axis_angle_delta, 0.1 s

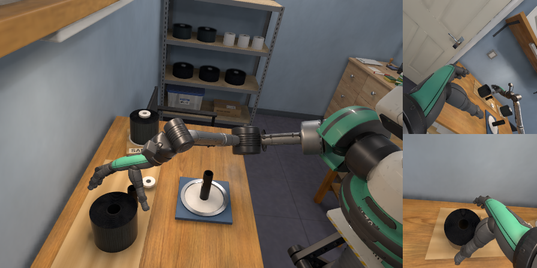R 701 -179 130, 25 37 -90, 83 -56 1, 96, tips 15 -29 113, 21 121 114, 4 123 115, -13 123 112, -29 119 90. L 418 304 268, 26 -96 -11, -96 -27 10, 96, tips 15 12 123, 21 -106 124, 4 -106 125, -13 -107 122, -28 -104 102. Base. Camera 663 275 639, -26 -79 -56, -97 23 12

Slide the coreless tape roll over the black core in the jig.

right position: 0.7 1.0 -1.6; rotation: 0.54 0.35 -0.76 0.1; thumb: 0.0 0.3 0.3; index: 0.0 -0.5 0.4; middle: 0.0 -0.5 0.4; ring: 0.0 -0.5 0.4; little: 0.0 -0.5 0.4
left position: 0.0 0.0 0.0
base: 0.0 0.0 0.0
